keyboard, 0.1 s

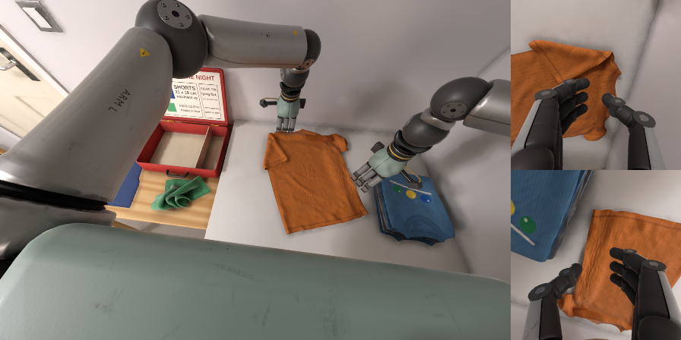R 374 527 272, 0 100 -2, -89 -1 -45, 42, tips 0 -30 145, 23 29 147, 0 29 146, -23 29 147. L 113 513 511, 3 99 14, 9 -15 99, 20, tips 0 18 144, 23 -18 146, 0 -20 146, -23 -19 147. Base. Camera 652, 0 86 51, 100 0 0

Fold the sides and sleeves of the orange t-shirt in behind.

R> a1 f4 s11 e3 L> d6 f1 w2 x3 thumb 0 2 1 middle 0 -1 1
